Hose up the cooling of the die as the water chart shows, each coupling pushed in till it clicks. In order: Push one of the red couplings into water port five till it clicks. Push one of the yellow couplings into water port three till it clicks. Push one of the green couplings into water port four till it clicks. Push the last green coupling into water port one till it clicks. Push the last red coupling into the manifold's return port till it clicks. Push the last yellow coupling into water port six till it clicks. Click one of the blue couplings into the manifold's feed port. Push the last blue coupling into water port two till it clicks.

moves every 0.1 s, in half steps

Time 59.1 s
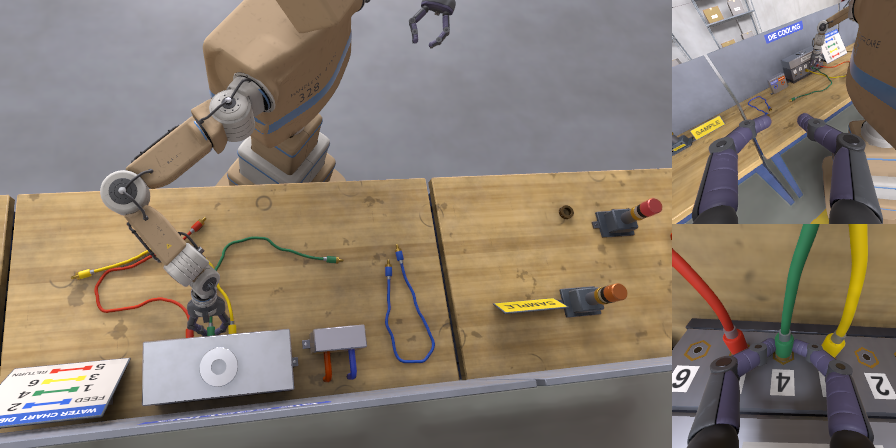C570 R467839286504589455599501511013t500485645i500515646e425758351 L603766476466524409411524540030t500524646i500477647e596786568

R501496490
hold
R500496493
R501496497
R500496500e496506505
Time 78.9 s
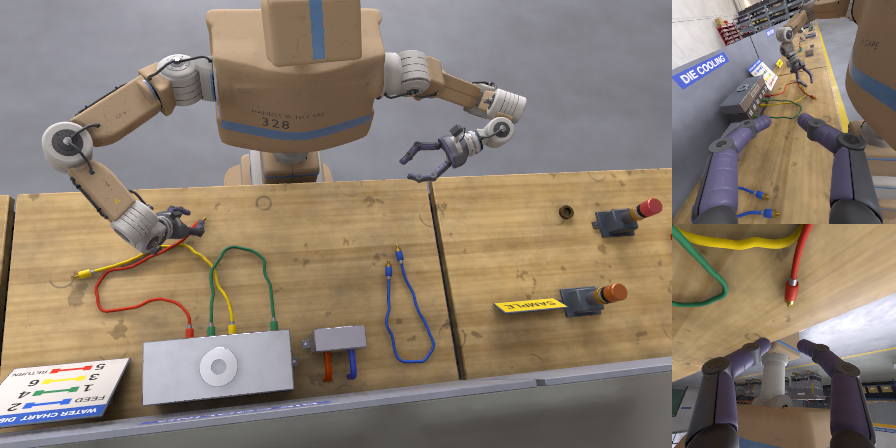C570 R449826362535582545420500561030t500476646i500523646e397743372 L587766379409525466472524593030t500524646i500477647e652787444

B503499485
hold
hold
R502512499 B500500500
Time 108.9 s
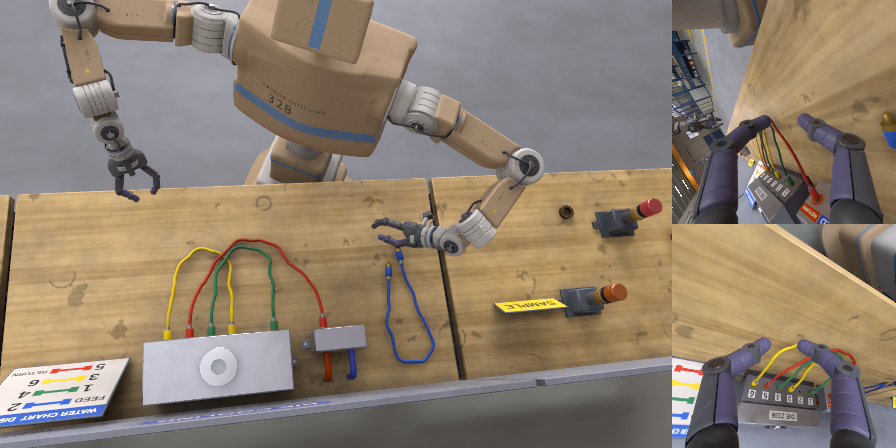C570 R418821375520591464587500548030t500476646i500523646e390741451 L581825356431567527552572453030t500524646i500477647e659764382

L508518498464546498500
L509524492455560499500
L511524487454568501500e467524457
L512520486456570500500e471498455
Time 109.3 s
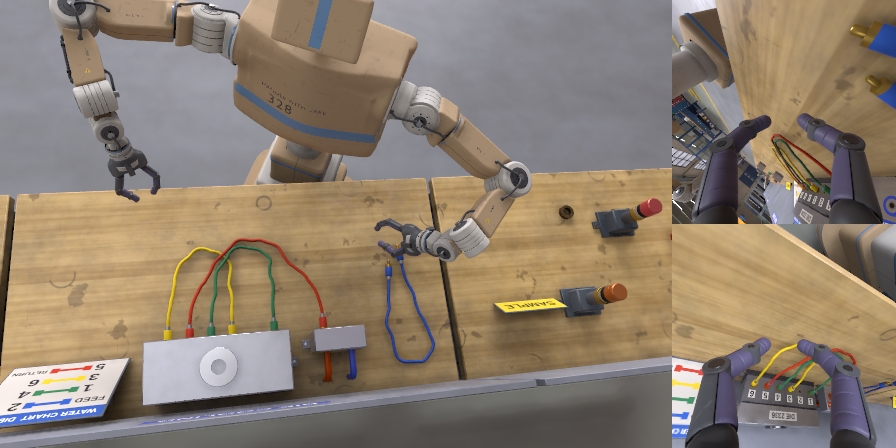C570 R418821375520591464587500548030t500476646i500523646e390741451 L583830354443576531524552418030t500524646i500477647e653771375

L512514481457574502500e470476450
L513510478462574502500e467462445
L514506473466574502500e463456445
L515502470467576503500e462460451
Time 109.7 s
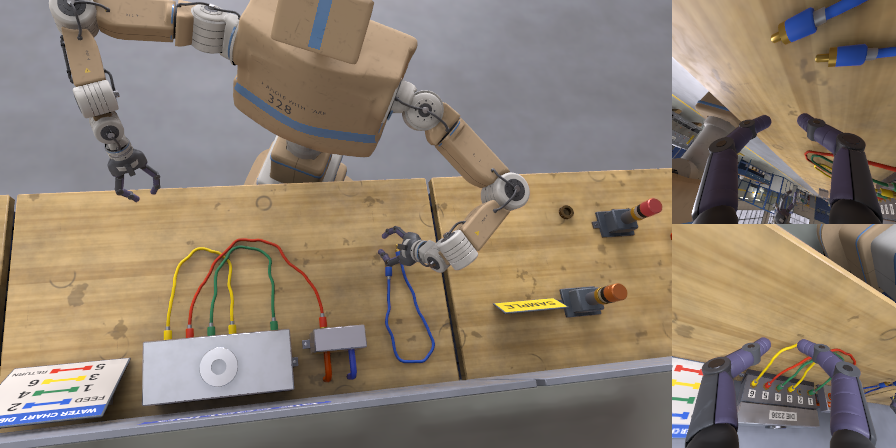C570 R418821375520591464587500548030t500476646i500523646e390741451 L586834348460585535473525407030t500524646i500477647e647764364

L515500470471580506500e456456449
L514500473475582505500e451458452
L515502470479582503500e444464452
L514506473483580503500e441468456
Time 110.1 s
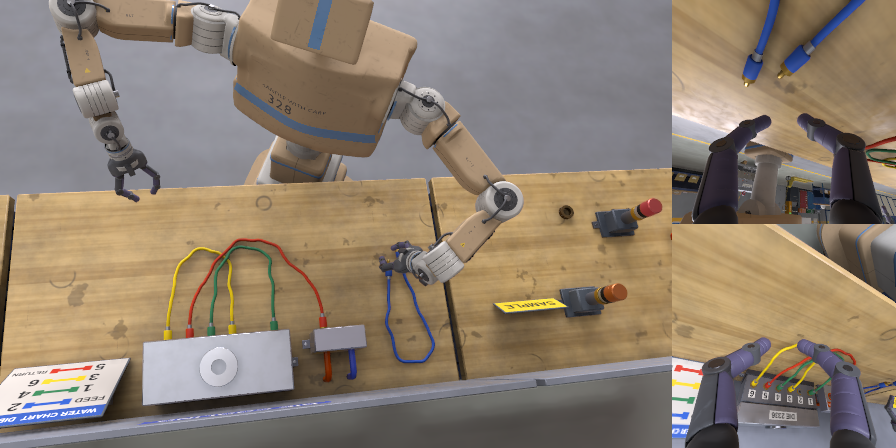C570 R418821375520591464587500548030t500476646i500523646e390741452 L590835341479590537422508437030t500524646i500477647e637755354

L513510471487580505500e439476460
L511514468490578506500e435482462
L511524468494566506500
L511530468498550504500
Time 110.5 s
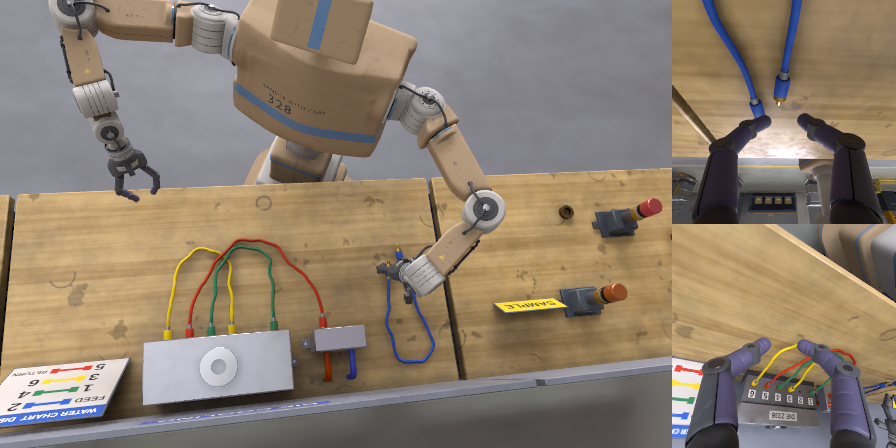C570 R418821375520591464587500548030t500476646i500523646e390741452 L593839334496592538401501488030t500524646i500477647e624751347

L508526479498530501500
L505518488
L502508496498502501500
L501500502
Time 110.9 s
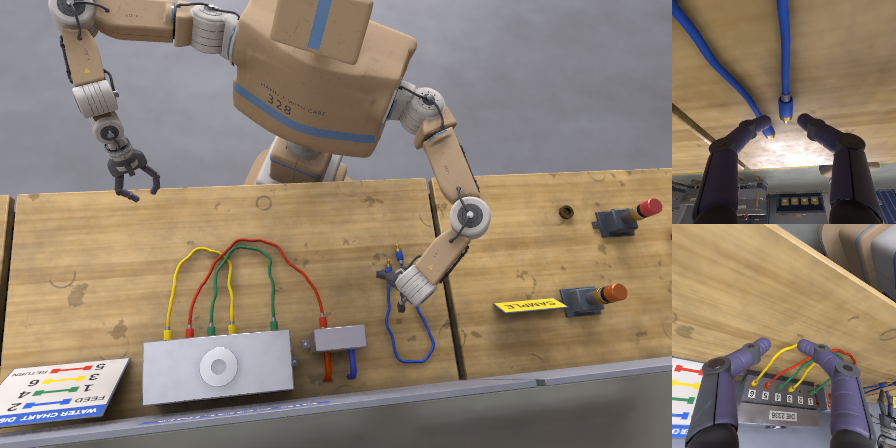C570 R418821376520591464587500549030t500476646i500523646e390741452 L594843330501593538400500501030t500524646i500477647e618753345

hold
hold
hold
L499512505500502500500e486496496
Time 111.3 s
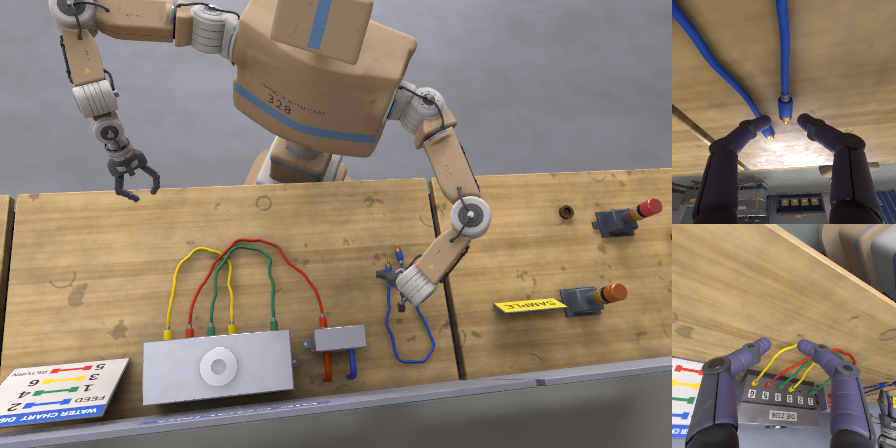C570 R418821376520591464587500548030t500476646i500523646e390741452 L594844330500593537400500501030t500524646i500477647e619753345

L496524509e484500493
L496530509e486510496
L498532508t500499499i500502499
L500524504t500498500i500501500
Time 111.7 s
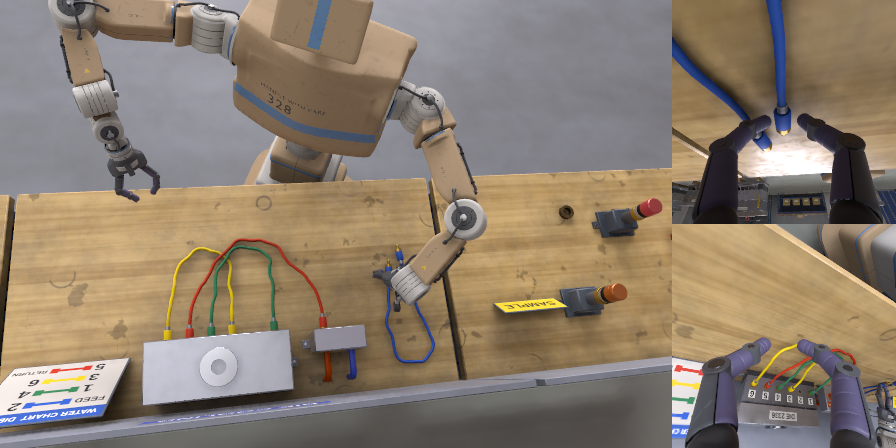C570 R418821376520591464587500548030t500476646i500523646e390741452 L593851332501593538400500502029t500523646i500478646e617755344

L502514503497502499500
hold
hold
hold
Lt500495500i500505500
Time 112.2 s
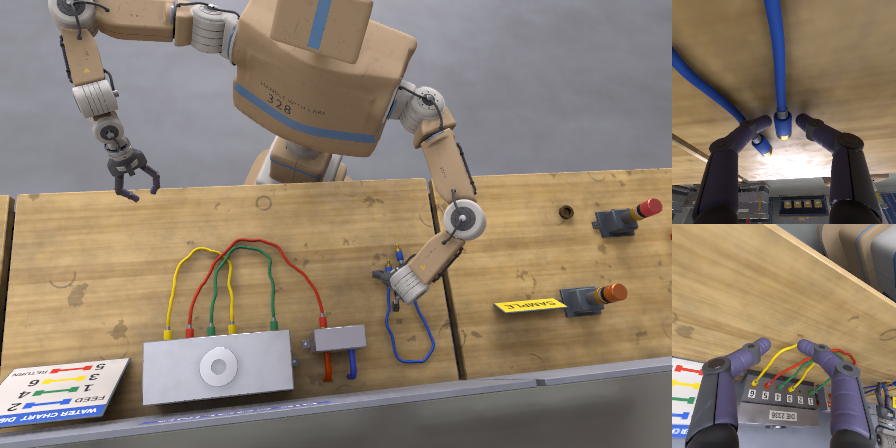C570 R418821376520591464587500548030t500476646i500523646e390741452 L593852332501593537400500503028t500522646i500478647e617756344

hold
Lt500495500i500505500
Lt500495500i500505500
Lt500495500i500505500
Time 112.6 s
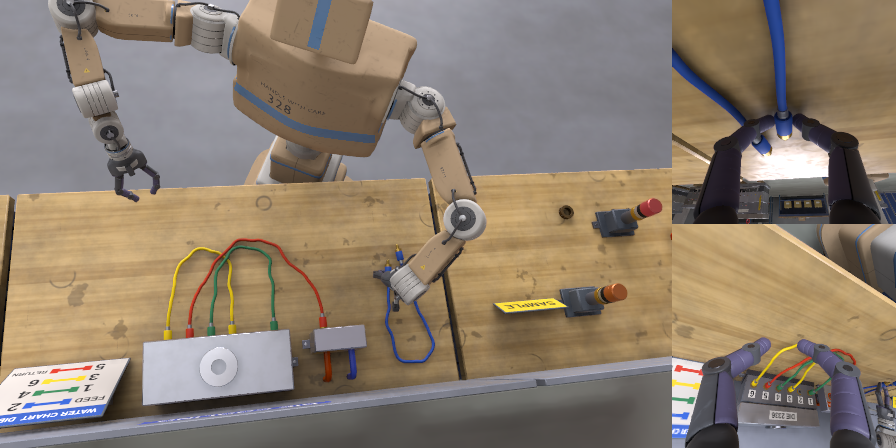C570 R418821376520591464587500548030t500476646i500523646e390741452 L593852332501593537400500503018t500517646i500482647e617756344

Lt500495498i500507497
Lt500485493i500523489
Lt500476487i500536479
Lt500473485i500539476
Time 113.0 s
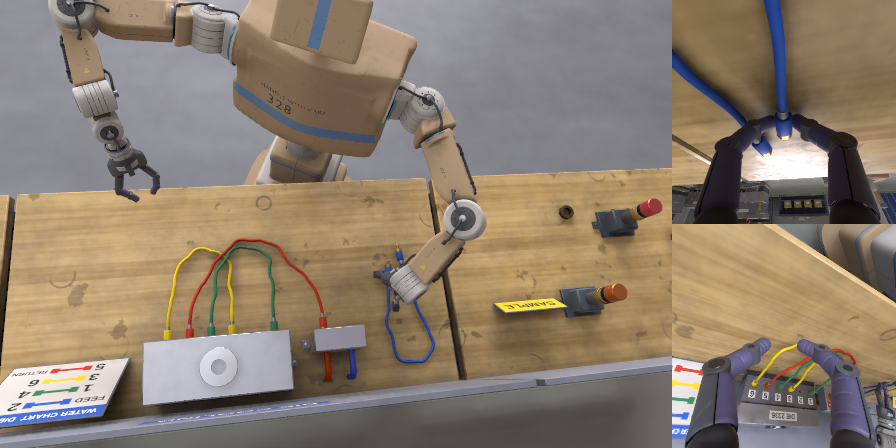C570 R418821376520591464587500549030t500476646i500523646e390741452 L593852332501593537400500503014t500515645i500484646e617756344

hold
Lt500476488i500536480
Lt500482492i500528486
Lt500488495i500519492
L501494502500498500500t500489496
L498474501499494498500
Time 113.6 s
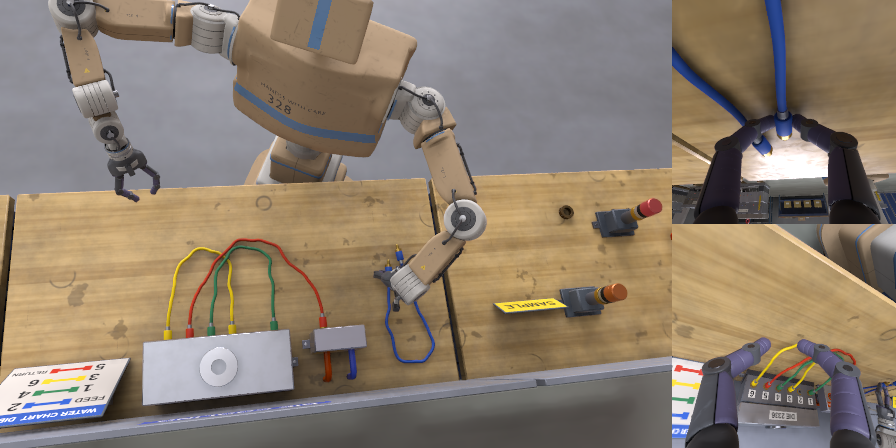C570 R418821376520591464587500549030t500476646i500523646e390741452 L593852332501593537400500502015t500516645i500484646e617756344

L496450500497486495500t500488495
L493442500490462487500e520458507
L488446500485438479500t500486494i500521491e521450508
L485454498481428476500t500483493i500525489e512466509
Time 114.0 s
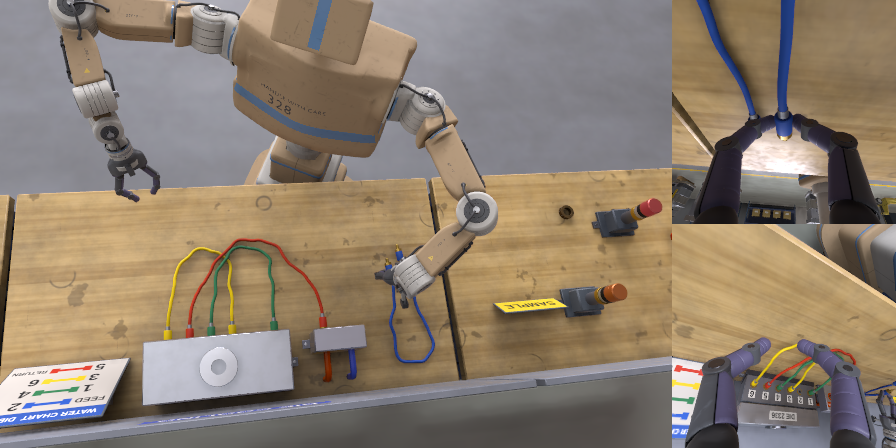C570 R418821376520591464587500549030t500476646i500523646e390741452 L592841331501595530404509475015t500516646i500484646e621747346

L483462494481422476500t500480491i500528486e506474506
L479468492482420481500t500478489i500532483e503474505
L474470492482422485500t500475487i500535480
L471474490480418486500t500473485i500538476
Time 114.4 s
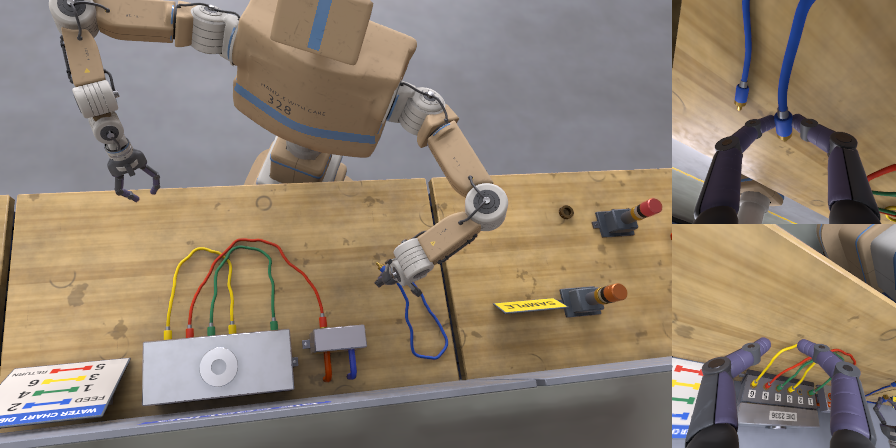C570 R418821376520591464587500548030t500476646i500523646e390741452 L587834329501599517436514425014t500515645i500484646e624742348

L470480488479418489500i500538477e489484497
L467486487479418492500e483486494
L466488485479418496500t500474486e480492493
L467492487480418498500
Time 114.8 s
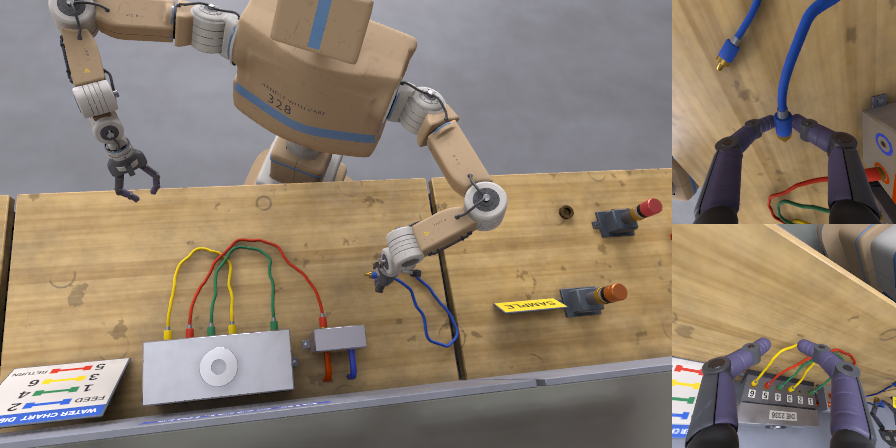C570 R418821376520591464587500548030t500476646i500523646e390741452 L579831325502600502492502400014t500515645i500484646e621739347

L466494485479418501500
L466498485480420505500e473498490
L468498484479420508500e472492491
L468500484478418511500e469500491
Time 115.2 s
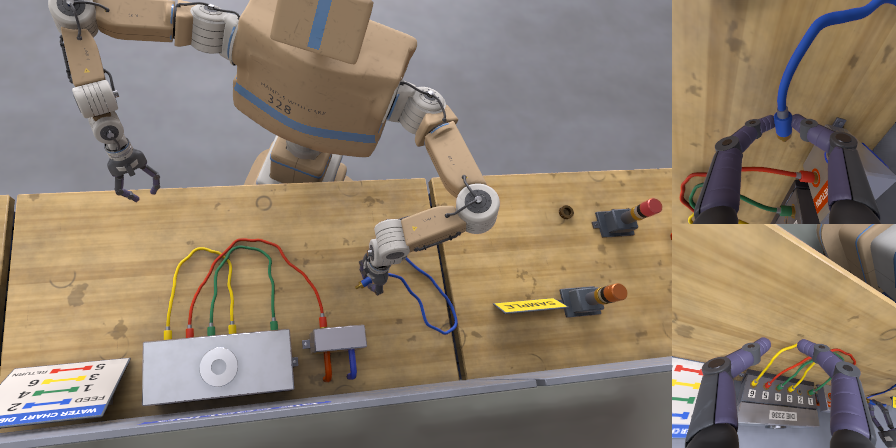C570 R418821375520591464587500548030t500476646i500523646e390741452 L572831321503599488551488415014t500515645i500484646e616739345

L468502482478418513500e471510490
L470504481478420518500e473514490
L470506481479420519500t500479490i500532483e471518490
L473508479478422522500t500485493i500524489e469518491
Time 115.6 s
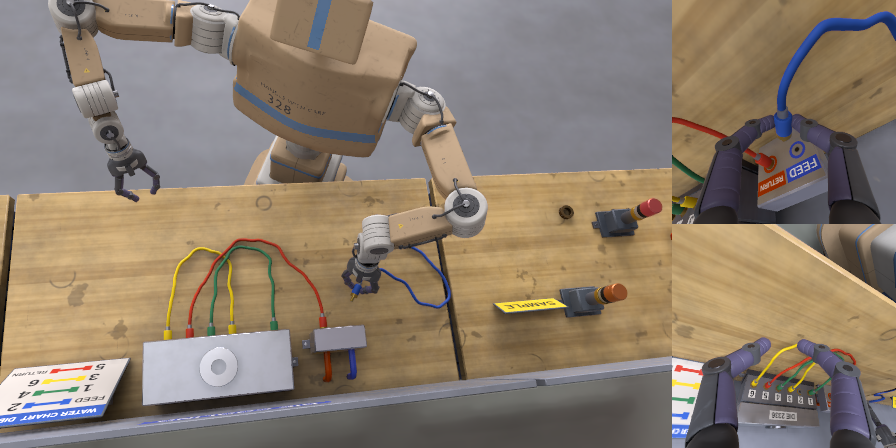C570 R418821376520591464587500548030t500476646i500523646e390741452 L565832316503596474591487461014t500515645i500484646e610742343

L476514475479426524500t500489495i500519492
L479522468484444521500t500486494i500523490
L481526465489462516500t500486494i500521491
L491522473493480509500t500483493i500524489
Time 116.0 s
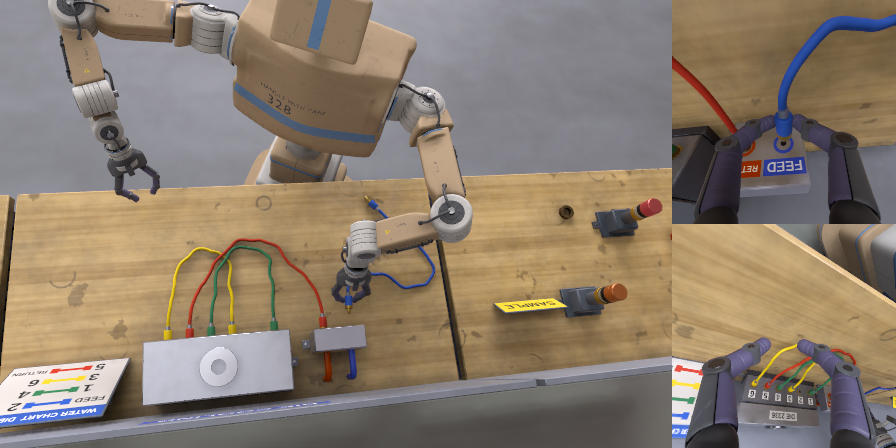C570 R418821376520591464587500548030t500476646i500523646e390741452 L559837308503593463600499505015t500516645i500484646e604747341

L500514484t500480491i500528486
L504506495t500482492i500527487
Lt500488495i500518492
hold
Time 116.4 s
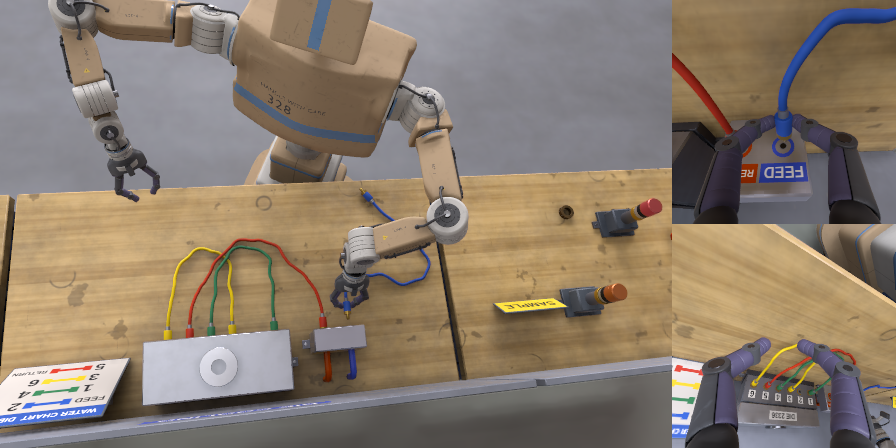C570 R418821376520591464587500549030t500476646i500523646e390741452 L559839306503593462600500508014t500516645i500484646e603749341

hold
hold
hold
L503496501
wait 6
L499498491503498501500
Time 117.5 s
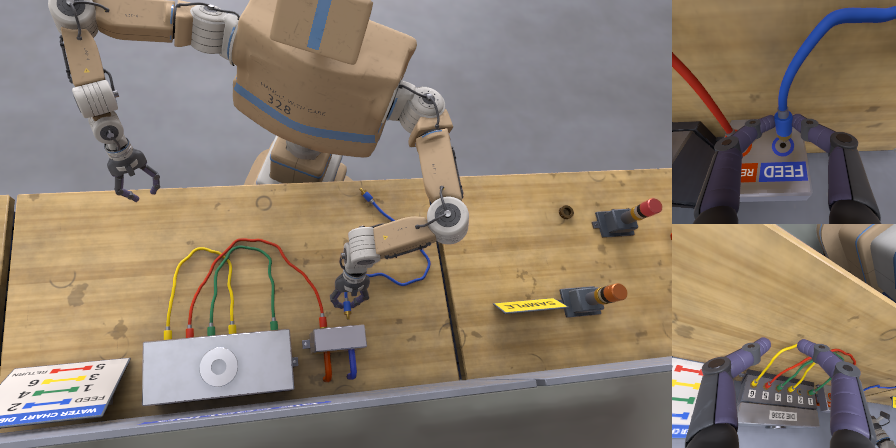C570 R418821376520591464587500549030t500476646i500523646e390741452 L559839306503593462600500508015t500516645i500484646e603749341

L499498482504498500500
L499498482504498500500
L501498486
L502498487
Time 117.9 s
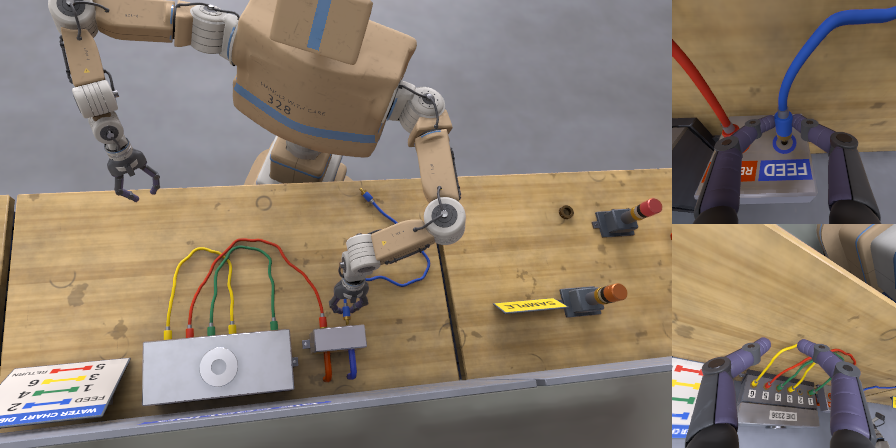C570 R418821375520591464587500548030t500476646i500523646e390741452 L558839302503594465600500509015t500516645i500484646e601749341

L502498492
L503498494
L504498491
L505498488
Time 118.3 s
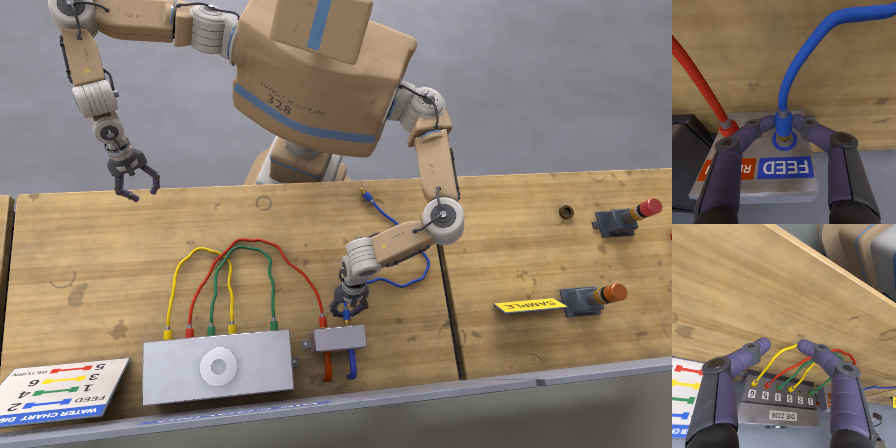C570 R418821376520591464587500549030t500476646i500523646e390741452 L559840299504594465600500509015t500516645i500484646e601749341

L505496488
L504496484t500485494i500523490
L503498482t500482492i500527487
L505498481t500479490i500530484
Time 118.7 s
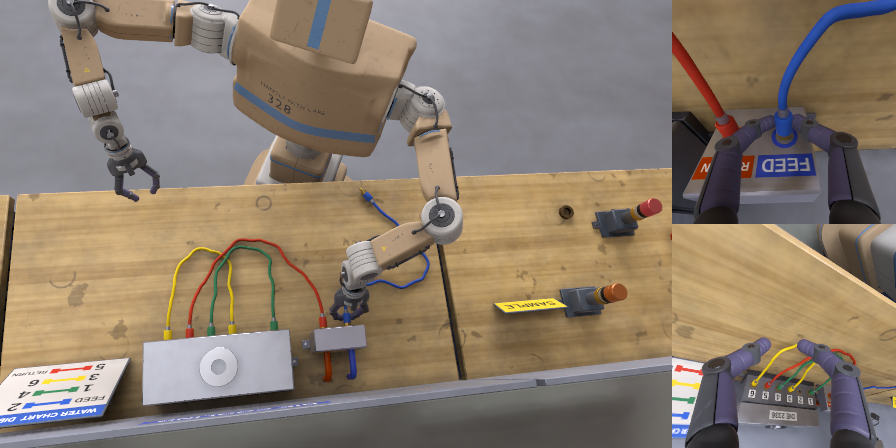C570 R418821376520591464587500548030t500476646i500523646e390741452 L559840297504594466600500509014t500515645i500484646e600750341

L506496478t500477489i500533482
L504496479t500474487i500536479
L504498486498498501500t500473486i500538477
hold
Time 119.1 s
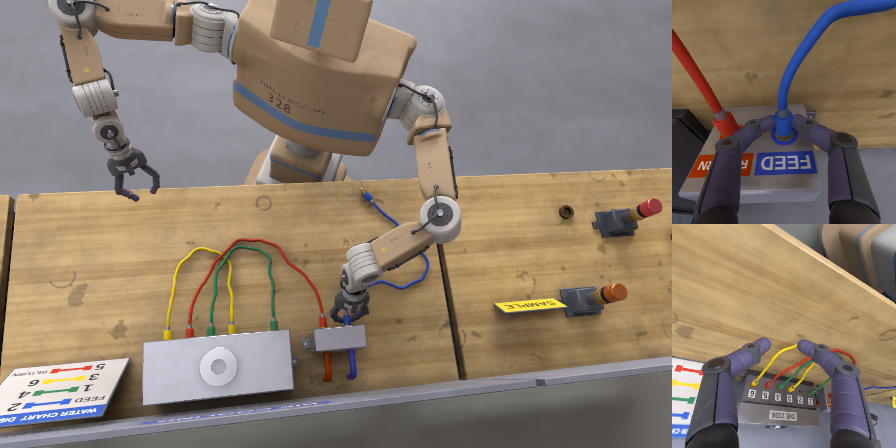C570 R418821376520591464587500549030t500476646i500523646e390741451 L559840296504594466600500509014t500515645i500485645e600750341

hold
L503498494
L503496498
L502498503
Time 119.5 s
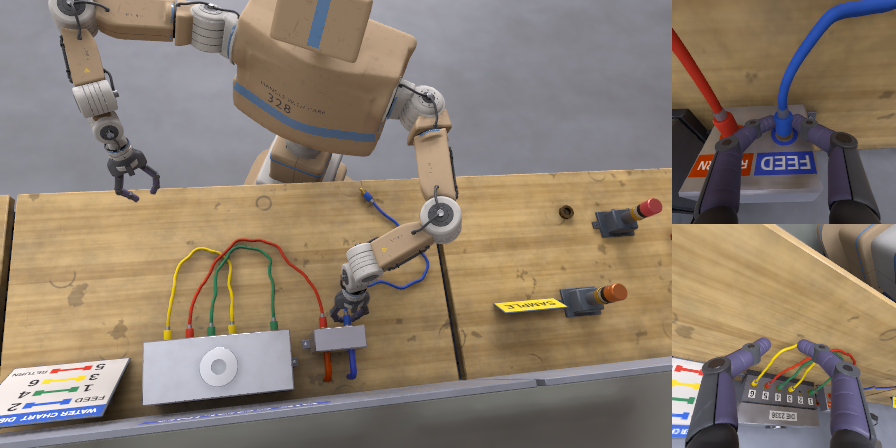C570 R418821375520591464587500549030t500476646i500523646e390741451 L559840296503594466600500509014t500515645i500485646e600750341

L502498508
hold
Lt500476488i500535480
Lt500475487i500537479
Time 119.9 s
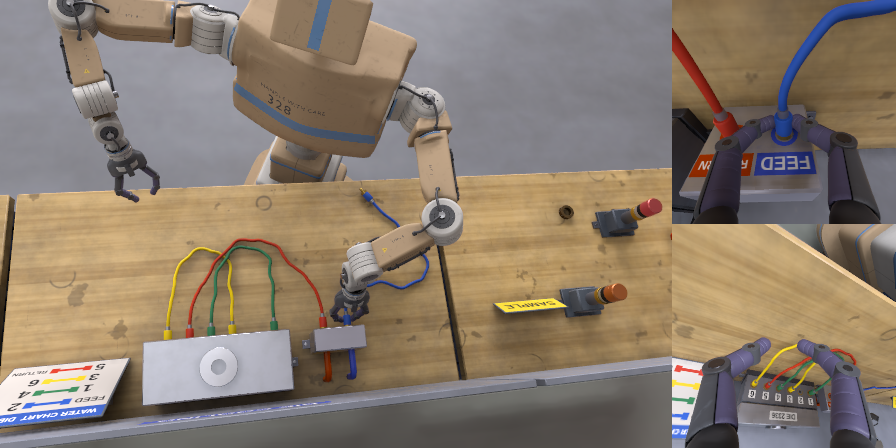C570 R418821375520591464587500548030t500476646i500523646e390741452 L559840296503594465600500510014t500515645i500485646e601750340

Lt500474486i500538477
Lt500479490i500530484
Lt500493497i500511496
Lt500501500i500499500
L501498506t500503500i500497500
Lt500505500i500496500
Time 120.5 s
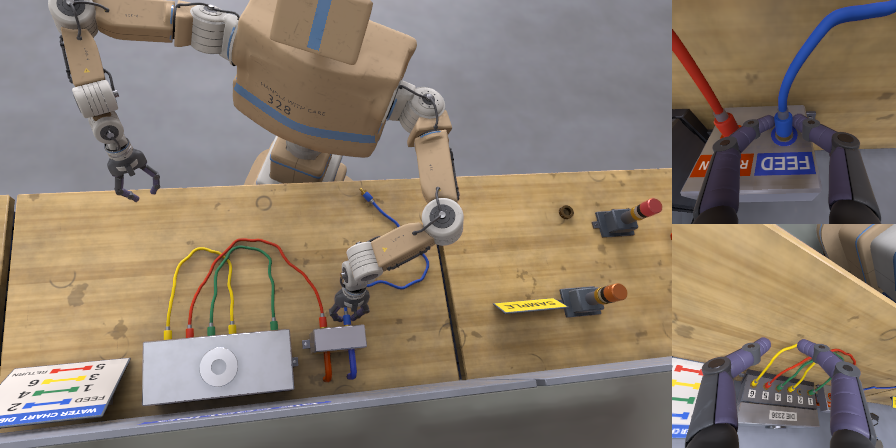C570 R418821376520591464587500549030t500476646i500523646e390741452 L559840297503594465600500510019t500518645i500482646e601750341

Lt500507500i500494500
hold
hold
hold
hold
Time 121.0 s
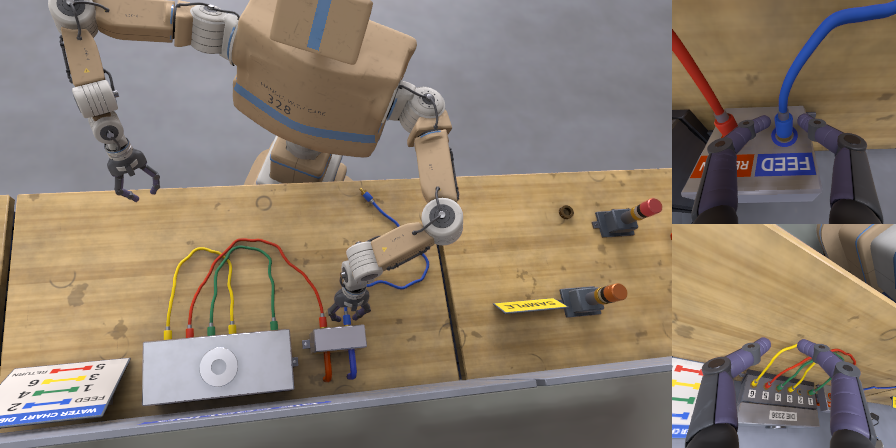C570 R418821376520591464587500548030t500476646i500523646e390741452 L559840297503594465600500510031t500524646i500476646e600750341

L502478511
L502458522e504470502
L498446543
L496442560e506458506
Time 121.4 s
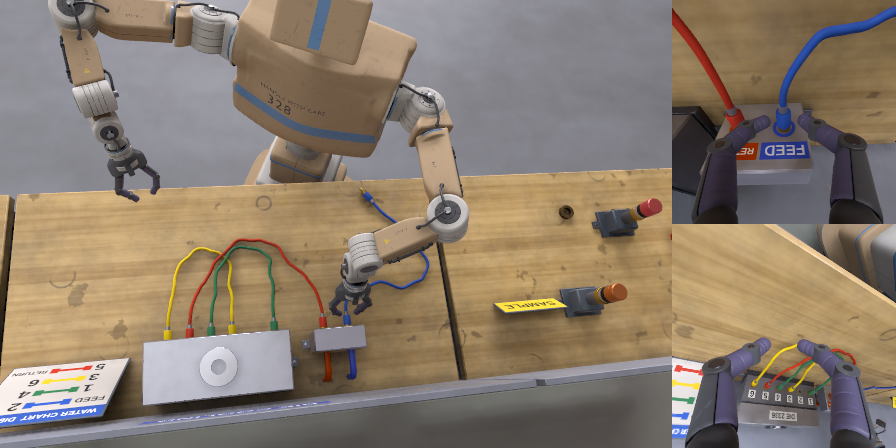C570 R418821376520591464587500549030t500476646i500523646e390741452 L558833302503594465600500510031t500524646i500476646e602745341

L496450563e500454507
L498466555e491456508
L500480539e490468506
L500488523e490480503
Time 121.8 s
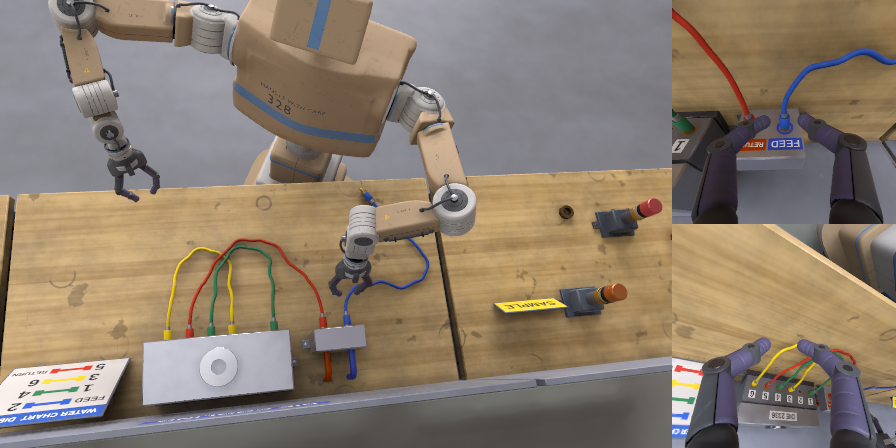C570 R418821376520591464587500548030t500476646i500523646e390741452 L557825313503593464600500510031t500524646i500476646e602735343

hold
hold
hold
hold
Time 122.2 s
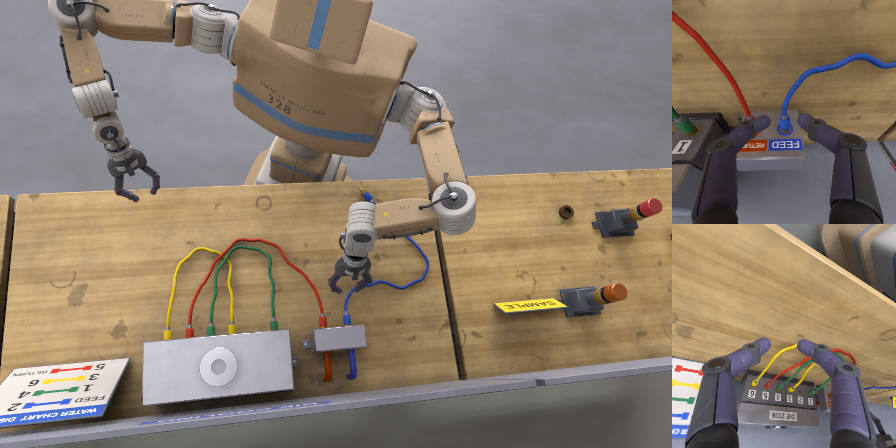C570 R418821376520591464587500549030t500476646i500523646e390741452 L557824314503594465600500510031t500524646i500476646e602734343

B501497502
B504489510
B508478521
B512467532
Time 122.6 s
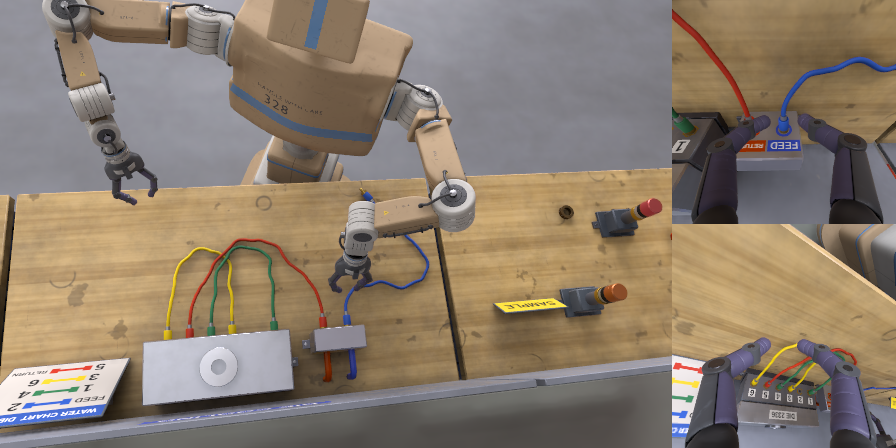C570 R416820372521591465586500551030t500476646i500523646e385741447 L557824315504594465599500513031t500524646i500476646e599734345

B515457541
B518450548
B522444555
B523441557
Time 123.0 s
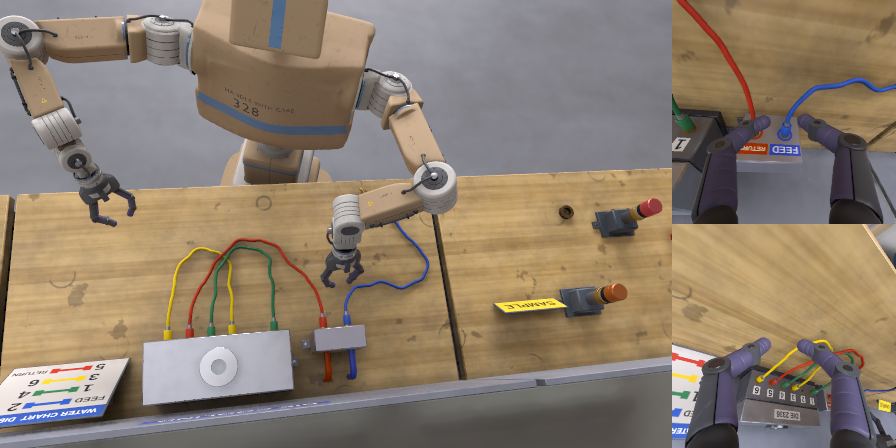C570 R403820355526591468578500563030t500476646i500523646e363741425 L552824319509594466596500527031t500524646i500476646e590734355

B522441556
B522442556
B520447551
B518452546
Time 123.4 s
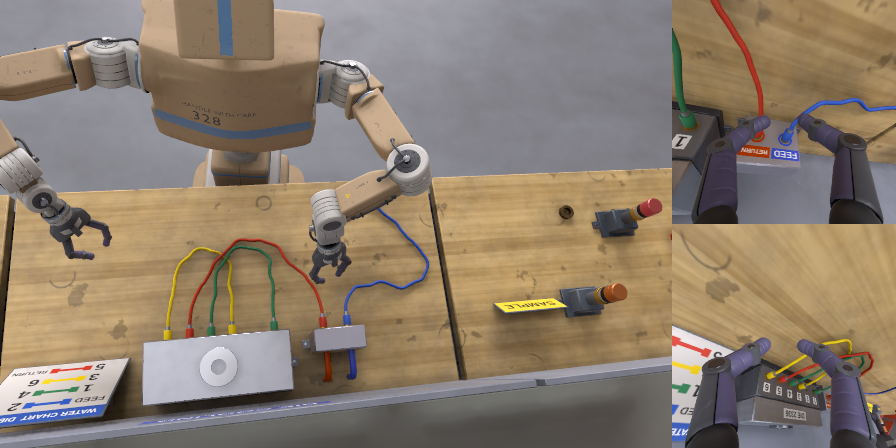C570 R392821334531591473566500575030t500476646i500523646e341741396 L544824323515594468590500543031t500524646i500476646e577734365

B515460539
B511472527
B507482517
B502493507
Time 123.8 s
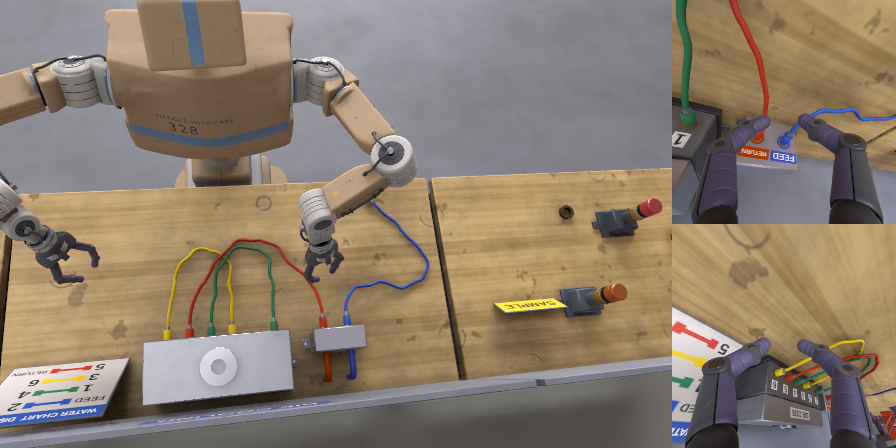C570 R388821321533591476559500581030t500476646i500523646e332740379 L541824324518594470586500551031t500524646i500476646e570734370

hold
hold
hold
hold
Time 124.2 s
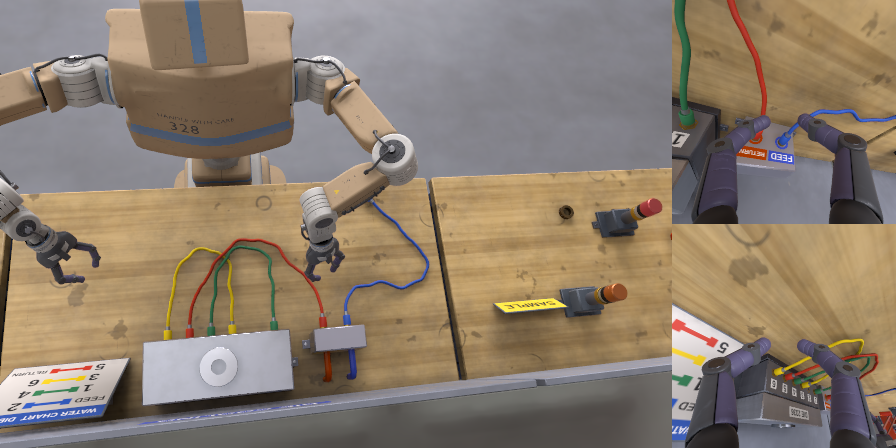C570 R389820321533591476559500581030t500476646i500523646e332741378 L541824325518594470586500551031t500524646i500476646e569734370

hold
hold
hold
L511498519506516499500
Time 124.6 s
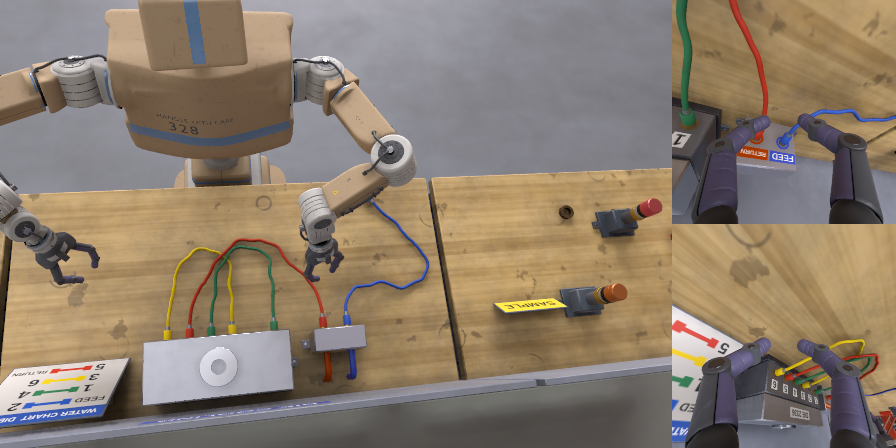C570 R389821321533591476559500581030t500476646i500523646e332741379 L541824324518594470586500551031t500524646i500476646e569734370

L520498534514534496500
L531500549521554497500
L535500556526568496500
L537500559527576498500
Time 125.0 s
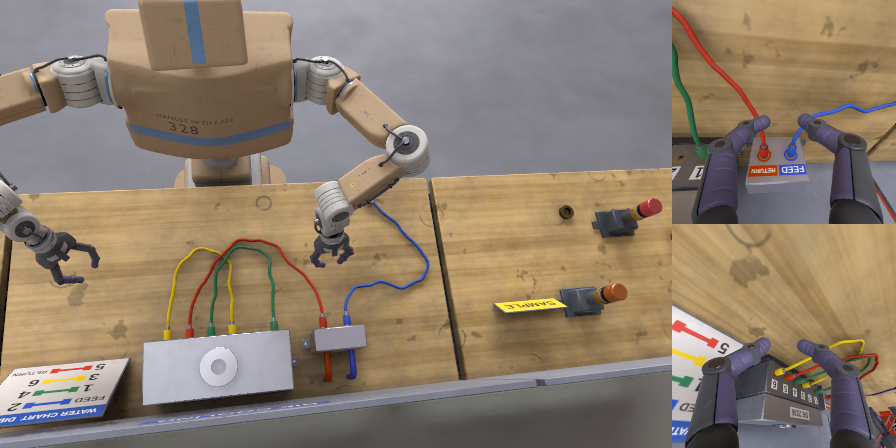C570 R389821321533591476559500581030t500476646i500523646e331741379 L547825334511597478599492515031t500524646i500476646e579734377

L537502559525578499500e544498543
L536502557523578503500e540498544
L536502557520580507500
L537504559519582509500
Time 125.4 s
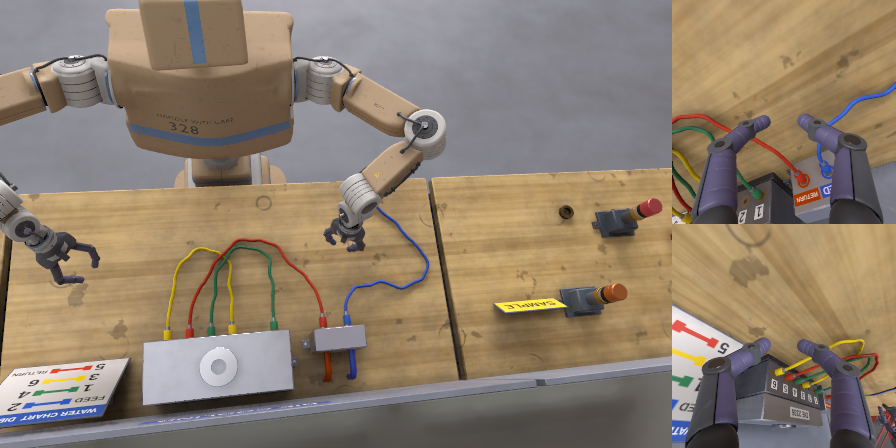C570 R389821321533591476559500581030t500476646i500523646e332741379 L554826347499600492589497455031t500524646i500476646e589734388

L536504557516582511500
L536504557513580513500
L537506559512582516500
L536506557509582520500e516506530
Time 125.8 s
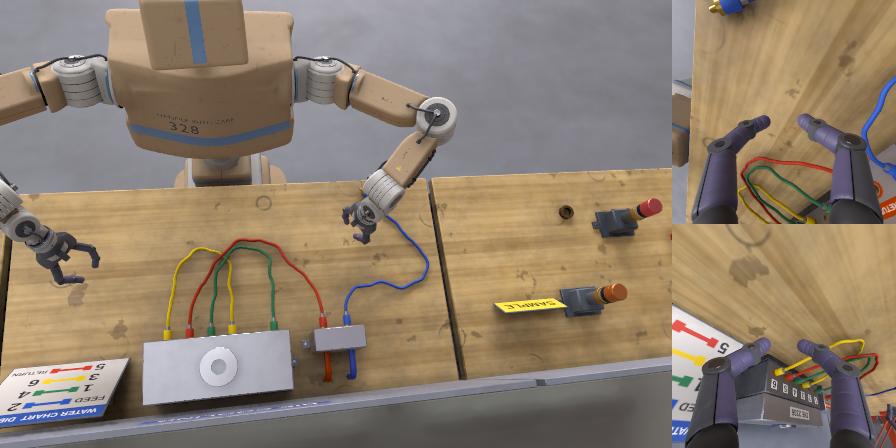C570 R389821321533591476559500581030t500476646i500523646e332741378 L562827360488599507547511413031t500524646i500476646e596737398

L535508556509580523500
L536510557505580525500
L536512560503580528500
L535514559501578532500
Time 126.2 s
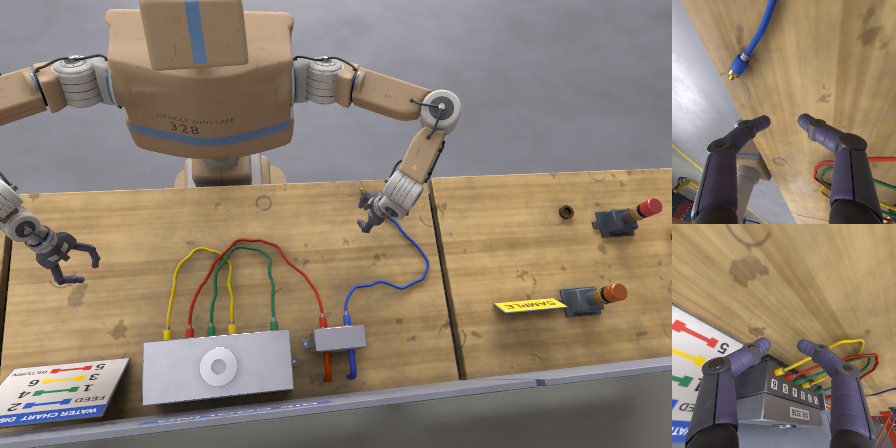C570 R389821321533591476559500581030t500476646i500523646e332741378 L570830372478595521487518403031t500524646i500476646e600740405

L535516556499578533500
L535522556495574535500
L534528557495566535500
L530538554496548525500
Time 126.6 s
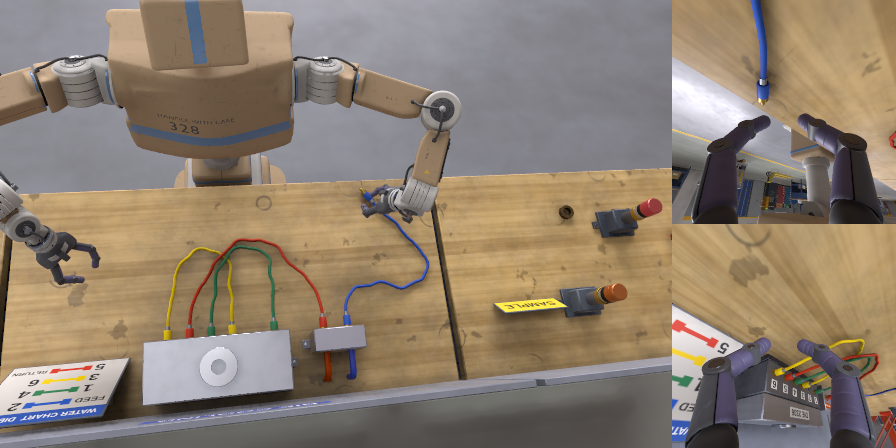C570 R389821321533591476559500581030t500476646i500523646e332741378 L577835385468588534435505424031t500524646i500476646e601744407

L525546546496528514500e506530506
L516538528499512505500e504534502
L507522512
L500508504
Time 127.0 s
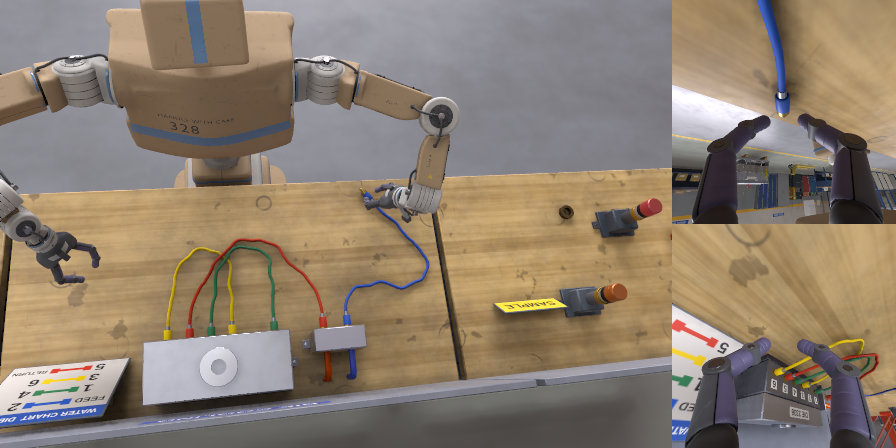C570 R389820321533591476559500581030t500476646i500523646e332741378 L581843391466586538426500433031t500524646i500476646e602749408

hold
hold
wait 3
L498498501
L497498499
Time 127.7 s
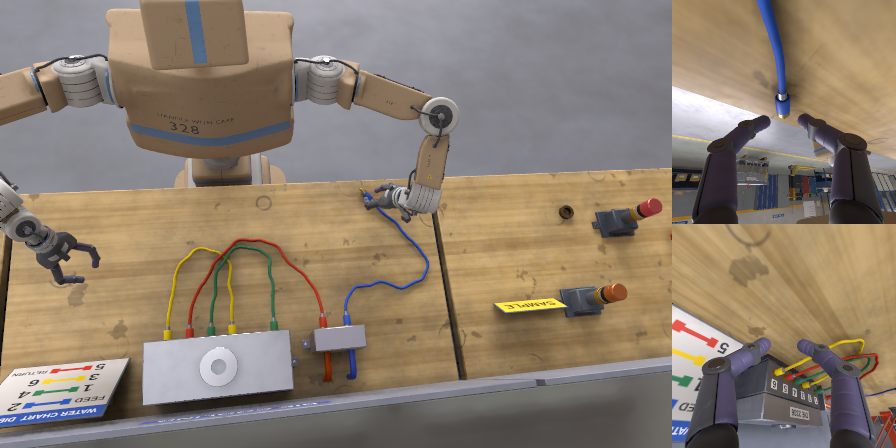C570 R389821321533591476559500581030t500476646i500523646e332741378 L581843391466586537426500433031t500524646i500476646e602750408

hold
hold
hold
L495510508498502501500
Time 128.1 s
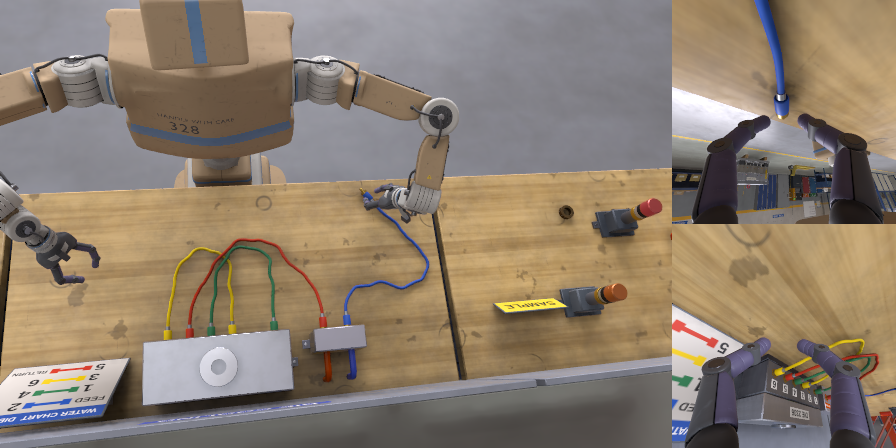C570 R389821321533591476559500581030t500476646i500523646e332741378 L581844391466587537426500433031t500524646i500476646e602750408

L493522511e500516500
L494530510e500522496
L497532506e498520489
L496524505t500496499i500507498e498514489
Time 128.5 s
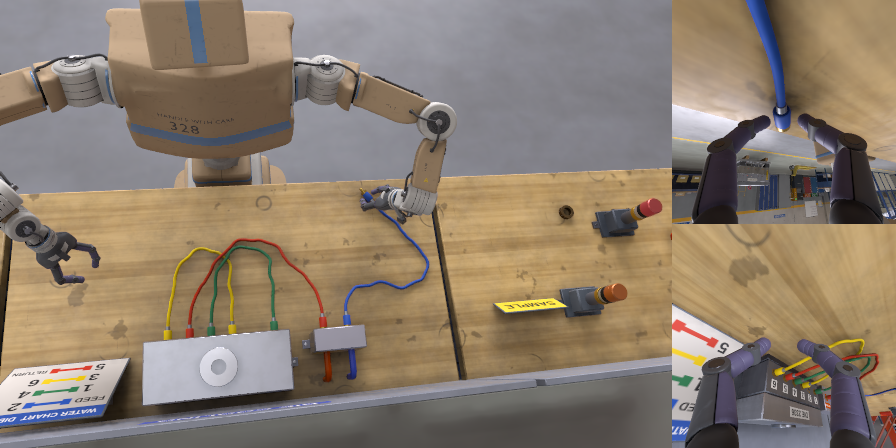C570 R389821321533591476559500581030t500476646i500523646e332741378 L580851393466586537425500434031t500524645i500476646e602753407

L498512504t500498500i500502500
L499502503t500494498i500510497
Lt500502501i500498501
Lt500495499i500508498
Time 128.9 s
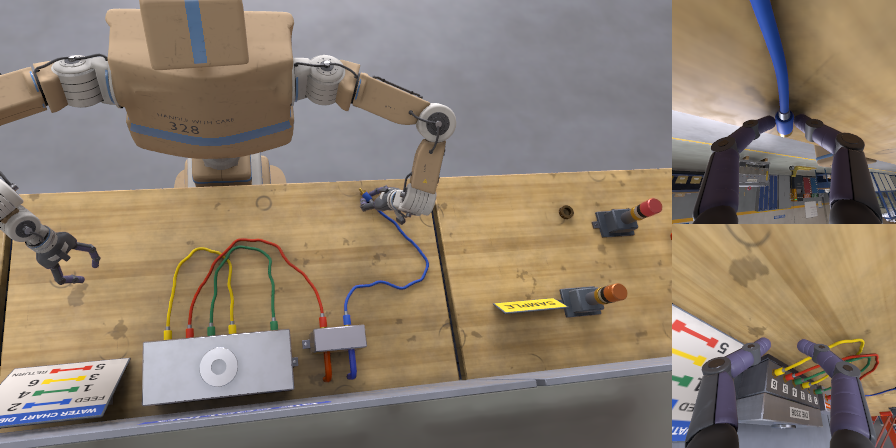C570 R389821321533591476559500581030t500476646i500523646e332741378 L579852393466587537425499433023t500521645i500482645e602754407

Lt500499502i500500502
Lt500497501i500502502
Lt500498500i500503500
Lt500488494i500519491
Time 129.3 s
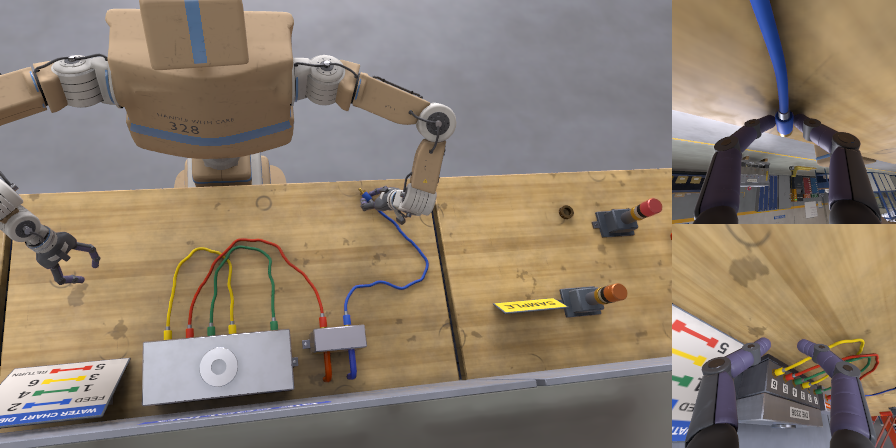C570 R389821321533591476559500581030t500476646i500523646e332741378 L579852393466587537425499433018t500518646i500484646e602754407

Lt500478488i500533481
Lt500482491i500527486
Lt500487495i500519492
Lt500490497i500516494
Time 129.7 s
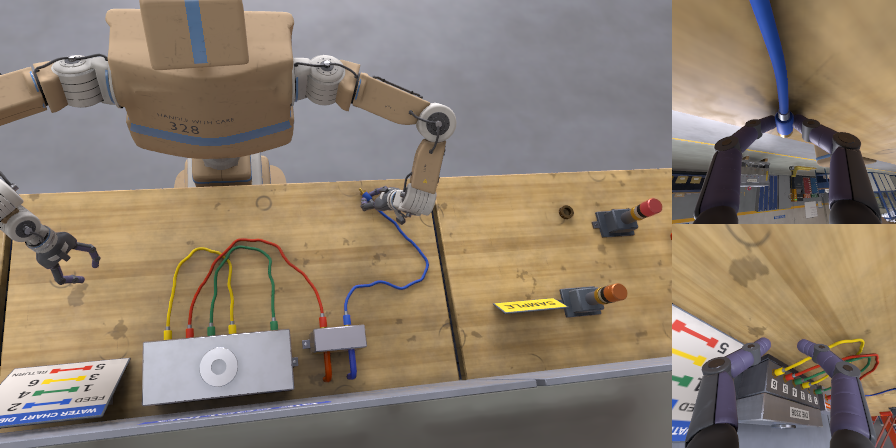C570 R389821321533591476559500581030t500476646i500523646e332741378 L579852393466587537425499433015t500517644i500485645e602754407

hold
hold
L497472499
L490444492499500498500
